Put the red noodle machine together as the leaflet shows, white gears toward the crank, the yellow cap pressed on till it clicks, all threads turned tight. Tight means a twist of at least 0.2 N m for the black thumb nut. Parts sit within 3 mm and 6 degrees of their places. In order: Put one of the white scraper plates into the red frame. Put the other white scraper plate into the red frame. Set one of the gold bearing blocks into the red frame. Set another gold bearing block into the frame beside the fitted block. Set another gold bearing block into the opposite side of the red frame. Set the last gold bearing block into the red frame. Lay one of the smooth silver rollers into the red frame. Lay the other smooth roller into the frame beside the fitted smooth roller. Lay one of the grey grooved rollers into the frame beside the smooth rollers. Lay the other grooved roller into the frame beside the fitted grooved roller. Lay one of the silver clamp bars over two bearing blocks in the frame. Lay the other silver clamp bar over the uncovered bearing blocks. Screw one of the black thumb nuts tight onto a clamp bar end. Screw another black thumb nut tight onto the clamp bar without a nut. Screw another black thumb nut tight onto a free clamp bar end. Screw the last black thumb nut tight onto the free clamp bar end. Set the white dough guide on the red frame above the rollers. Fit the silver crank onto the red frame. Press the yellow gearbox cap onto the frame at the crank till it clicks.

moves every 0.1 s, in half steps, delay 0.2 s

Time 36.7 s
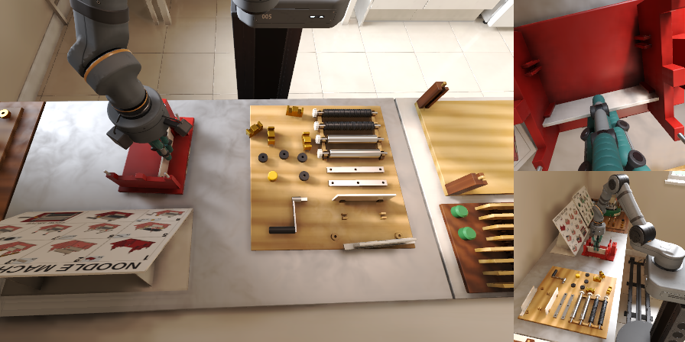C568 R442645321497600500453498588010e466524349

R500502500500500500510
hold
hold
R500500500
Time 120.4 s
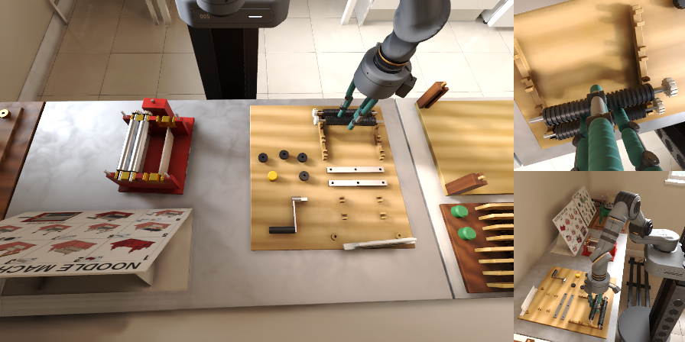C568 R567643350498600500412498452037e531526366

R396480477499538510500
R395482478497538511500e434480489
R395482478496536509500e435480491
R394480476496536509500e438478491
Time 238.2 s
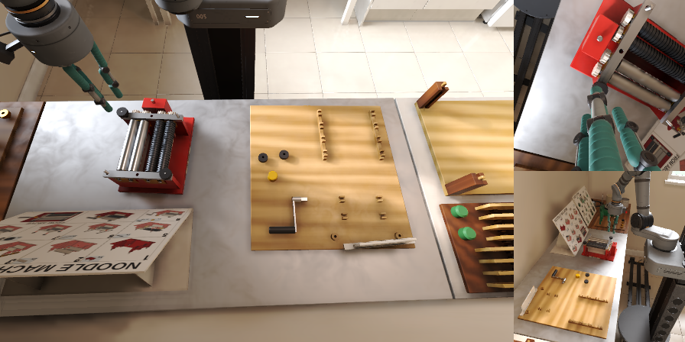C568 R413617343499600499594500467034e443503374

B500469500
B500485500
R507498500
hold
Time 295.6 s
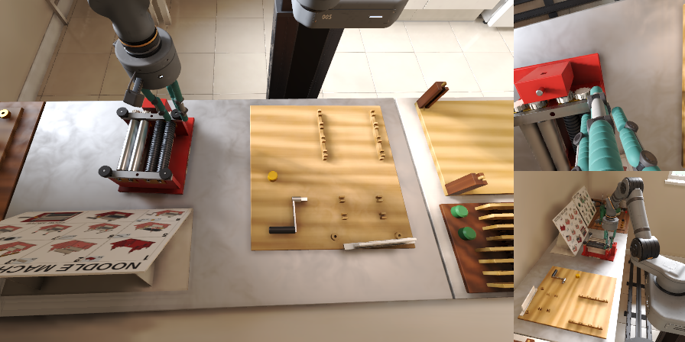C568 R451629341500600500581500559033e491521367

R498500501500398500500
R500500500498398501500
R500500500500398500500
R500500500500398500500
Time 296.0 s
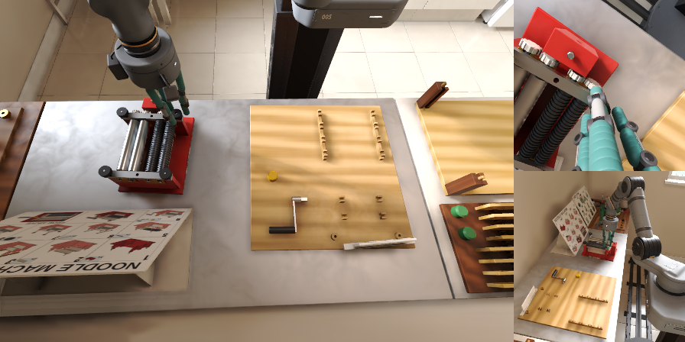C568 R451629342500600500516500599033e489520368

R500500500500398500500
R500500500500400500500
R500500500500400500500
R500500500500398500500
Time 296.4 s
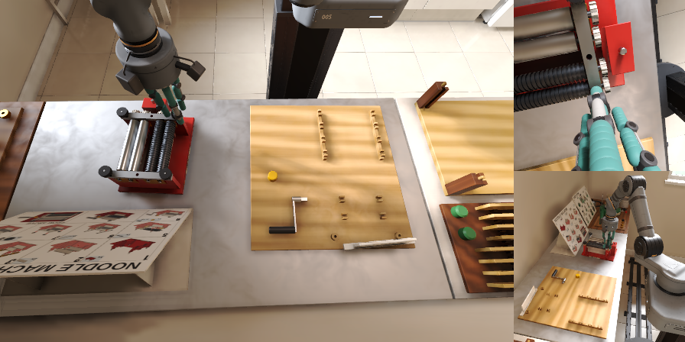C568 R451629342499600500442500582033e488519369

R500500500500398500500
R500500500502398499500
R500500500502398499500
R500500500500398500500
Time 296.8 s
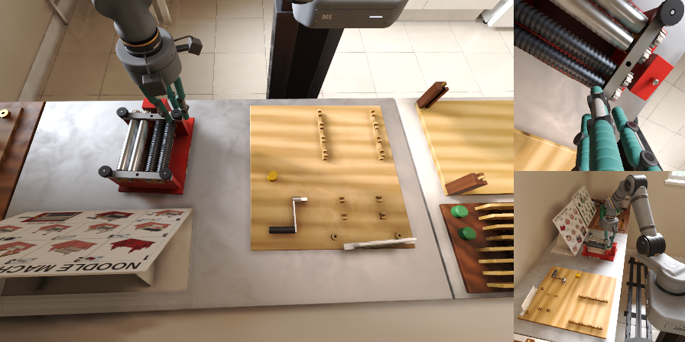C568 R451629341499600500402499518033e487518370

R500500500500398500500
R498500501500398500500
R498500501500398500500
R500500500500398500500
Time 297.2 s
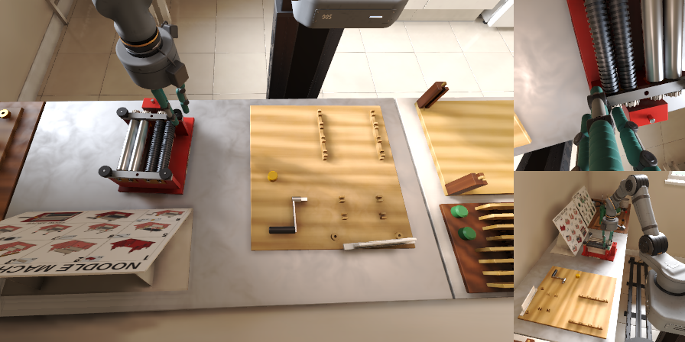C568 R451629341499600500418499443033e486518372

R502500499500398500500
R499500498500406500487
R500500500500442500500
R500500500
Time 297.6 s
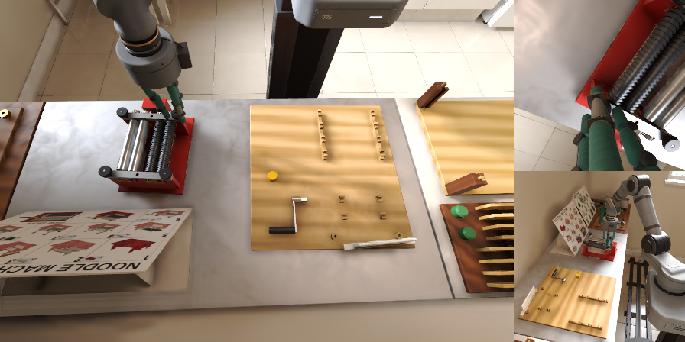C568 R451629341499600500480499402033e485518373

hold
R498500501500508500500
R498500501500546500494
R500500500500588500500
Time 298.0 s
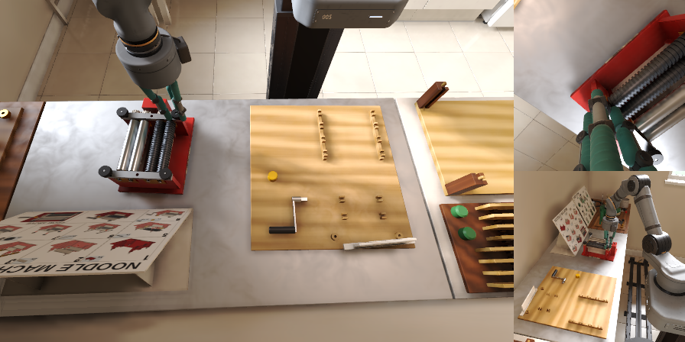C568 R451629341499600499496499400025e484519374

R500500500500606500500
R498500501499608498500
R498500501499606498500
R498500501500606500500
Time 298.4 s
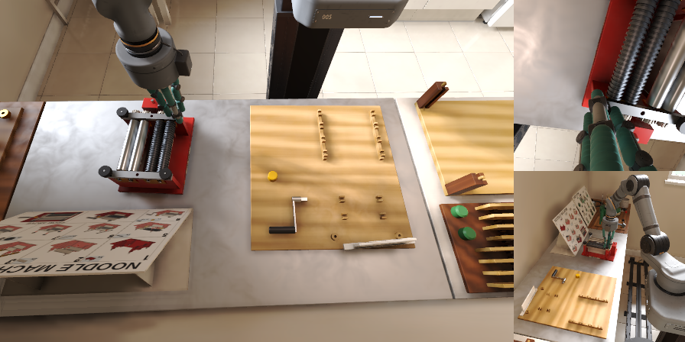C568 R451629341499600500437499423025e485518373

R500500500500608500500
R500500500500608500500
R499500503500606500500
R499500503500608500500
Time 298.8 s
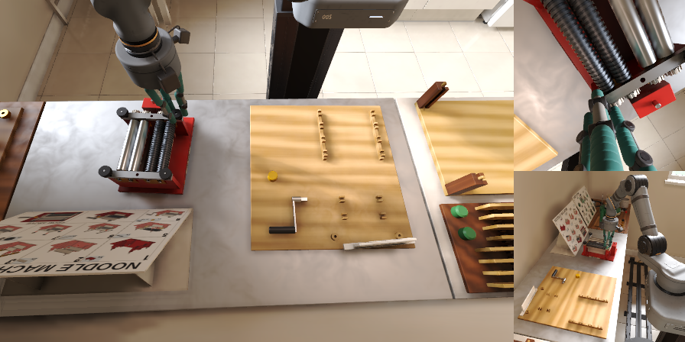C568 R451629341500600500401500483024e486519371

R499500503500608500500
R499500503500608500500
R501500502500608500500
R501500502500608500500
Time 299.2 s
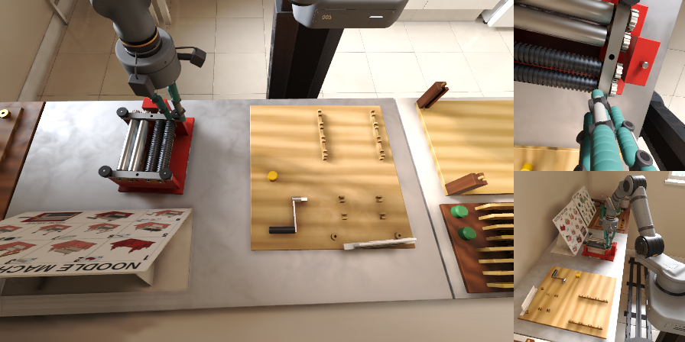C568 R451629341500600500427500568024e488519370

R501500502499608498500
R499500503499608498500
R499500503502606499500
R501500502502608499500
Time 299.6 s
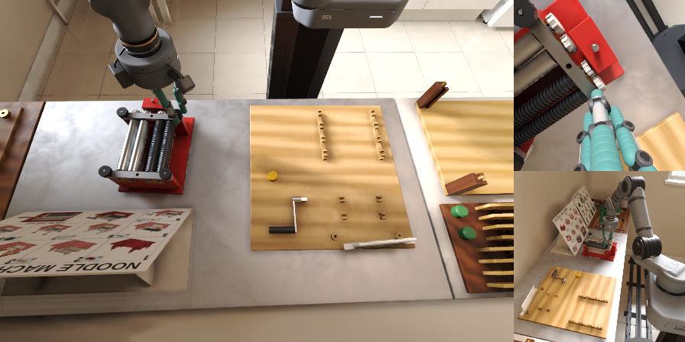C568 R451629341500600499500501600024e489520368

R501500502500608500500
R501500502500606500500
R501500502500608500500
R501500502502608499500
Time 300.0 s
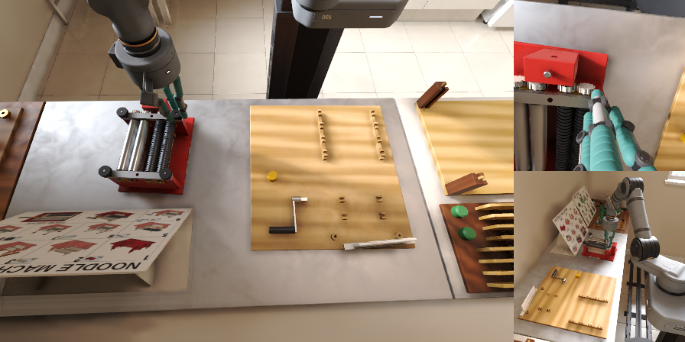C568 R451629341500600499573500569024e491521367

R501500502502608499500
R501500502500608500500
R501500502500608500500e502502499
R501500502502606499500
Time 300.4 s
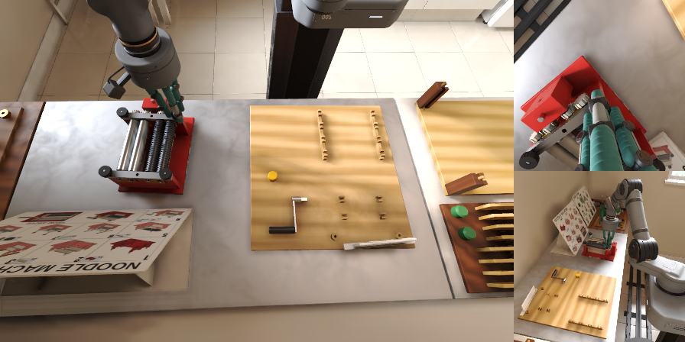C568 R451629341500600499600500493024e492522366

R499498503502608499500
R501498502500600500500
R501498502500562500500
hold
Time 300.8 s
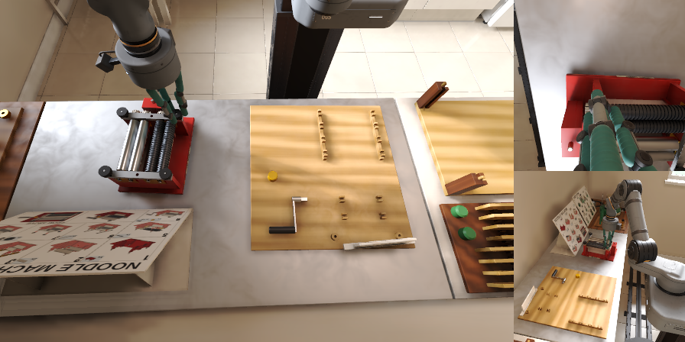C568 R451629341500600499564500423024e494523366

hold
hold
R499498503500500500510
R499498503500494500509
R501498502500454500500
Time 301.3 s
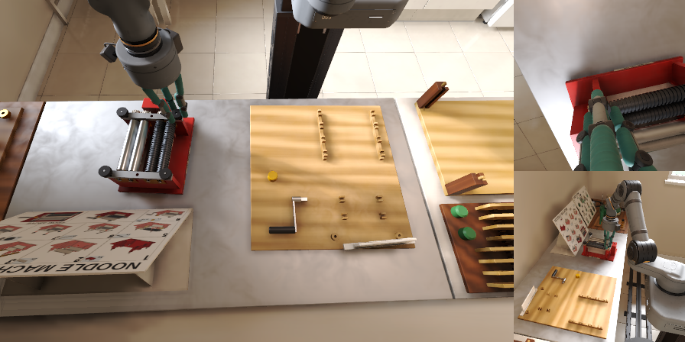C568 R451629341500600499548499413024e494523366

R501500497500412500500
R501502497500394500500
R499500498500394500500
R500498500500392500500
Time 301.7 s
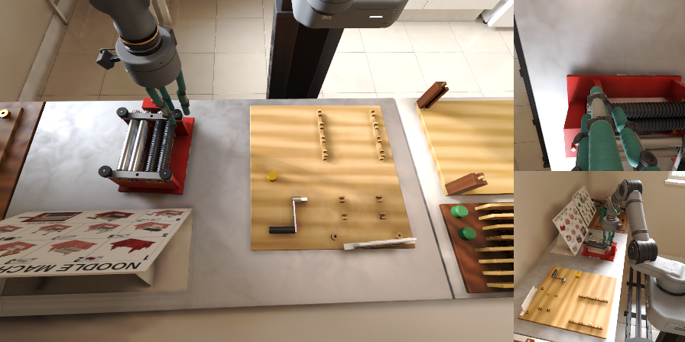C568 R451629342500600499575500433033e494523366

R500500500500392500500
R500500500500394500500
R500500500500392500500
R500500500500392500500
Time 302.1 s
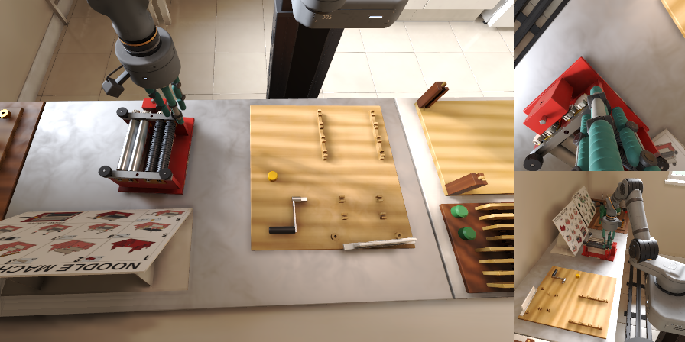C568 R451629341500600499600500509033e492522367

R500500500500394500500
R500500500500392500500
R500500500500392500500
R500500500500392500500
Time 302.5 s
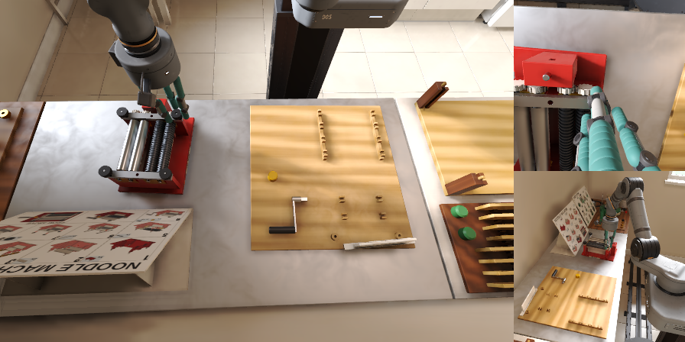C568 R451629341500600500562500579033e491521367

R500500500499394498500
R500500500499394498500
R498500501500392500500
R500500500500392500500
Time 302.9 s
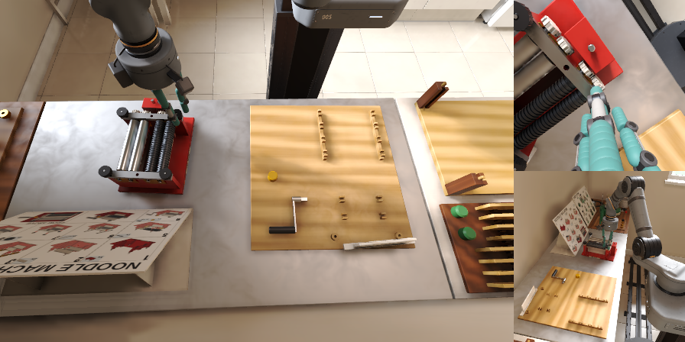C568 R451629341500600500484500599033e489520368

R500500500500392500500
R500500500500394500500
R500500500500394500500
R500500500500392500500
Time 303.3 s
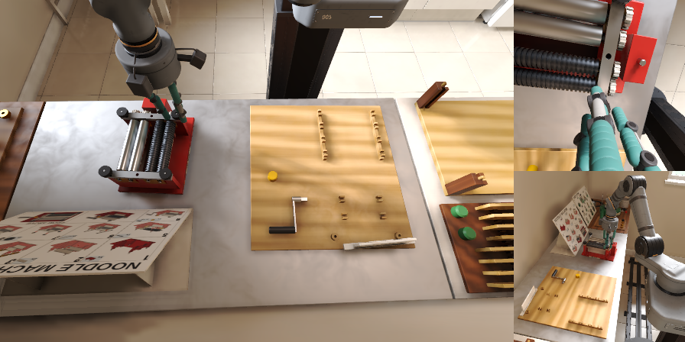C568 R451629341500600500417500556033e488519369

R500500500500392500500
R500500500500392500500
R500500500500394500500
R500500500500394500500
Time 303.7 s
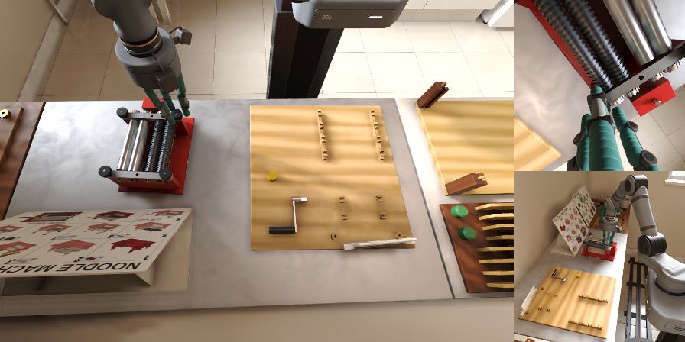C568 R451629341499600500403499478033e486518371

R500500500500392500500
R500500500500392500500
R500500500500400500487
R500500500500438500500
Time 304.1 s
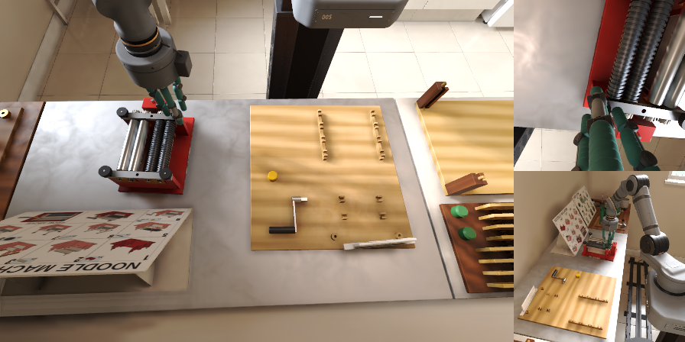C568 R451629341499600499449499414033e485518373

hold
hold
R500500500500510500500
R500500500500548500500
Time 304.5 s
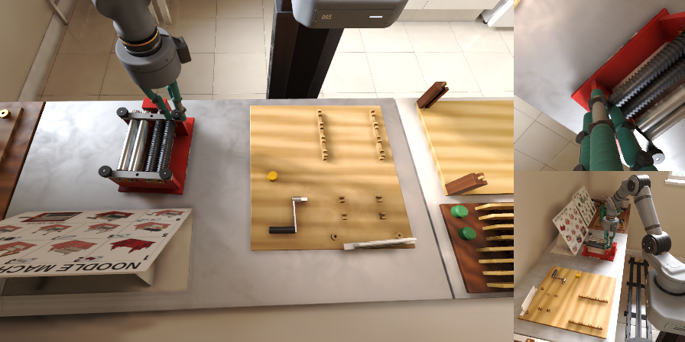C568 R451629341500600499495499400025e484519374

R500500500500586500495
R500500500500604500500
R498500501500608500500
R498500501500608500500
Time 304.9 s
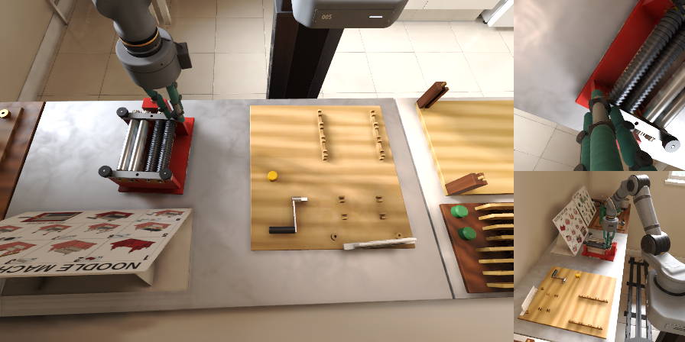C568 R451629341499600499462499408024e485518373

R498500501499608498500
R498500501499608498500
R498500501500608500500
R499500503500608500500
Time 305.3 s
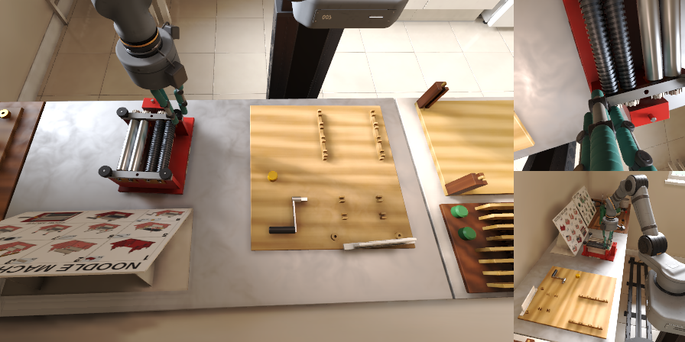C568 R451629341500600500406499465024e486519371

R499500503500606500500
R499500503500606500500
R499500503500608500500
R499500503500608500500
